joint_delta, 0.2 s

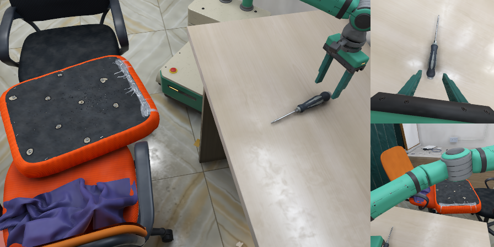R joints -48 79 -94 48 80 -83 126, 335 712 811, 8 -4 -100, -48 -88 -1, 68. Camera 1283 775 1684, -51 -33 -79, -55 83 1

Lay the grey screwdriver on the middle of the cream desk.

R536535496583525469540516
